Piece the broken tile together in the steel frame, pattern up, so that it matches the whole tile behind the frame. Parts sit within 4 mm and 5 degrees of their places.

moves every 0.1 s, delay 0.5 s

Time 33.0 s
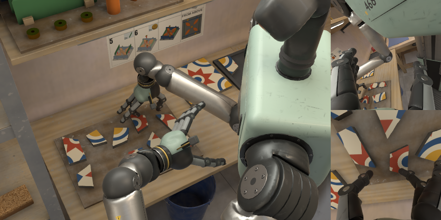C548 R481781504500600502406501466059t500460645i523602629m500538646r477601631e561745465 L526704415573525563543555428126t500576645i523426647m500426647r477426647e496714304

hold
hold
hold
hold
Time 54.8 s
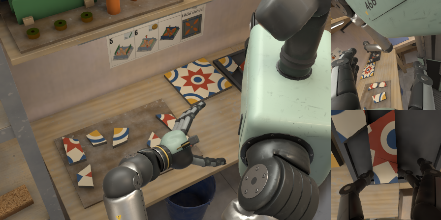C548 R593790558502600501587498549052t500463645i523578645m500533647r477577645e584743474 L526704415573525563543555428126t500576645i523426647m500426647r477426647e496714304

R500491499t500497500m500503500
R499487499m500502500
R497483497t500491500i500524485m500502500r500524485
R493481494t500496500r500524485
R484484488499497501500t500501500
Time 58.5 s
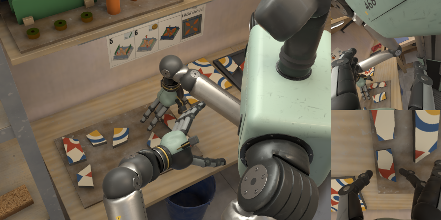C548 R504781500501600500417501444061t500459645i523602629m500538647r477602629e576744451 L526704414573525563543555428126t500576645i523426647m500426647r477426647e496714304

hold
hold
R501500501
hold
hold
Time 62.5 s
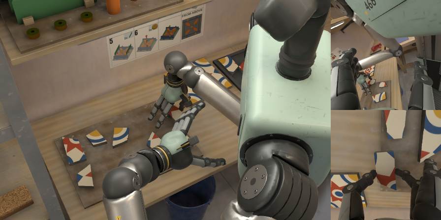C548 R512778506500600500418500442039t500470645i523588640m500527647r477589640e577744447 L526704414573525563543555428126t500576645i523426647m500426647r477426647e496714304

R548499535501502499500i500496502
R549498535501502499500
R549498536501502499500i500496502
R549499536501502499500
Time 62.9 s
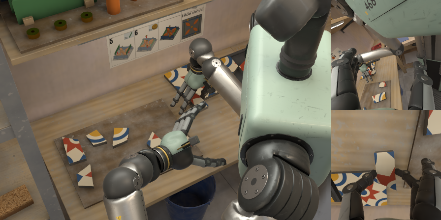C548 R534778521499600499417499444039t500470645i523584642m500527647r477589640e579743448 L526704415573525563543555428126t500576645i523426647m500426647r477426647e496714304

R550498536501502499500
R550498536501502500500
R550498536500502500500
R550500535500502499500
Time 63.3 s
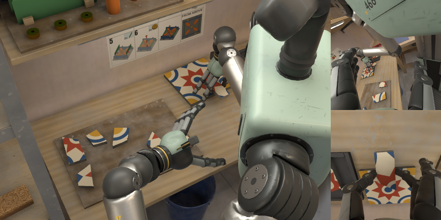C548 R552778534499600500415499447039t500470645i523581644m500527647r477589640e576744451 L526704415573525563543555428126t500576645i523426647m500426647r477426647e496713304

R550504535
R546508532501501499500
R539510526
R528509519
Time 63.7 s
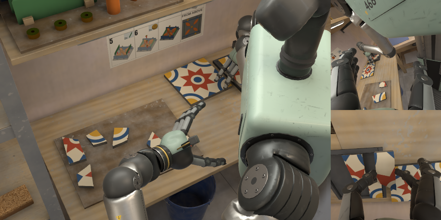C548 R574778549499600500414499449039t500470645i523578645m500527647r477589640e573745462 L526704415573525563543555428126t500576645i523426647m500426647r477426647e496713304

R517506511
R509503505
hold
hold
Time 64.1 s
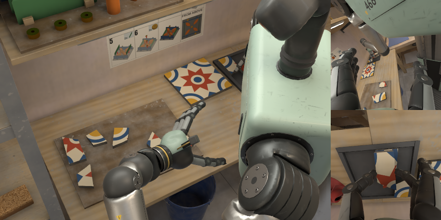C548 R594781564499600499413499451039t500470645i523578645m500527647r477589640e575743478 L526704415573525563543555428126t500576645i523426647m500426647r477426647e496713304

hold
hold
hold
hold
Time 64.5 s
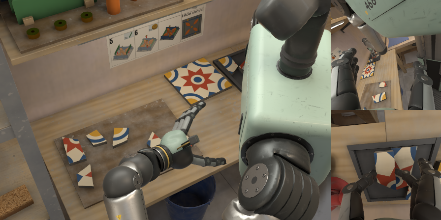C548 R601784568499600500413499451039t500470645i523578645m500527647r477589640e577741484 L526704415573525563543555428126t500576645i523426647m500426647r477426647e496713304

hold
R500498498
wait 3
R503501499499500500500
R504503500498500500500
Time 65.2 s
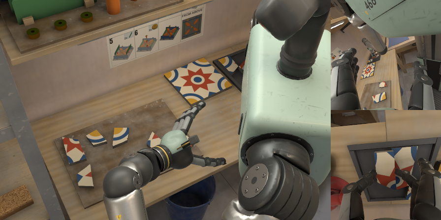C548 R600784568500600500413500451039t500470645i523578645m500527647r477589640e577742484 L526704415573525563543555428126t500576645i523426647m500426647r477426647e496713304

R503503500
R502502499
R501503499
R500504499
R499502498
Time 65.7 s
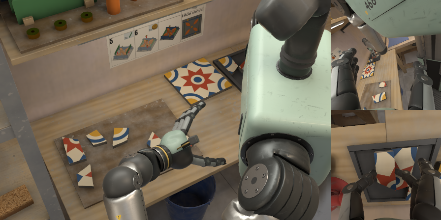C548 R601785568500600498413499451039t500470645i523578645m500527647r477589640e577741485 L526704415573525563543555428126t500576645i523426647m500426647r477426647e496713304

R499500498499499501500
R500499499498500504500
R502500500497500507500
R504501500496500507500
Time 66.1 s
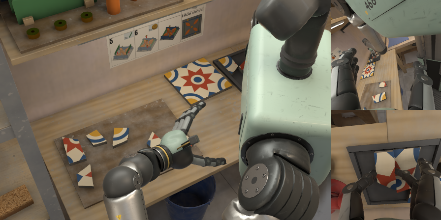C548 R601787568500600498413499451039t500470645i523578645m500527647r477589640e577741485 L526704415573525563543555428126t500576645i523426647m500426647r477426647e496713304

R504501500496500507500
R503500500498500506500
R502499500499500504500
hold
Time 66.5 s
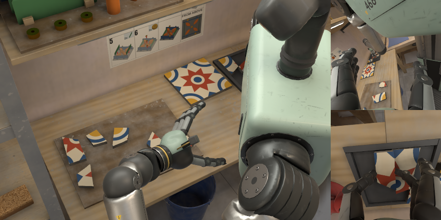C548 R601788568494600495413492451039t500470645i523578645m500527647r477589640e576741488 L526704415573525563543555428126t500576645i523426647m500426647r477426647e496713304

R500499498
hold
hold
Rt500507499m500489497
